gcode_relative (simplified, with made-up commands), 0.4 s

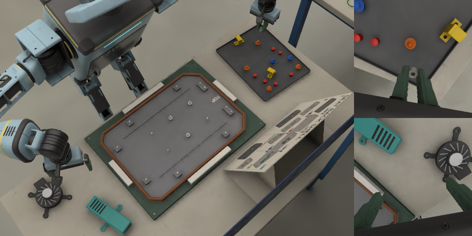R 388 -425 135, 1 1 -100, -47 -88 -1, 110. L 362 547 54, 0 0 -100, -98 -18 0, 15. Base. Camera 1037 -492 1438, -38 31 -87, 67 74 -3

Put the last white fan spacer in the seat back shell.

T2 G91 G1 X27.7 Y-84.2 Z11.9 A0.1 B-0.2 C0.1 S0.0
